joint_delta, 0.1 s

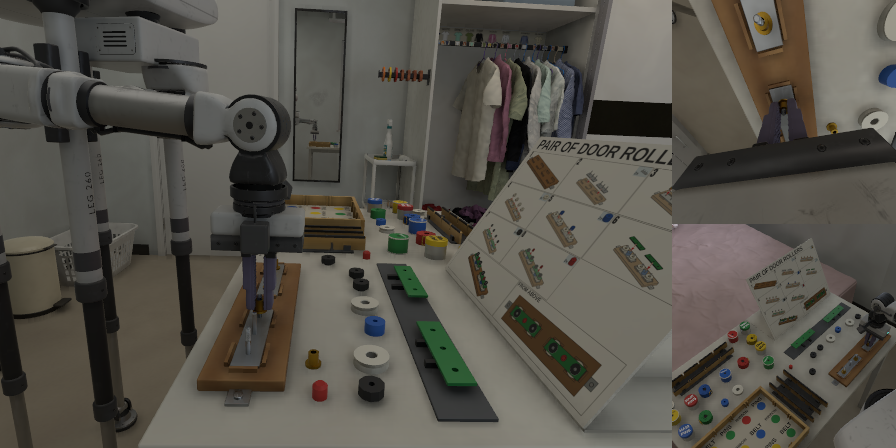R joints 97 93 -94 105 -87 86 -98, 590 -349 45, 0 1 -100, 96 27 0, 11. Torso joints 556. Base. Camera 791 -794 274, -22 94 -25, 97 23 4

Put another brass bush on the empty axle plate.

R499496495500494496501489 B500500500
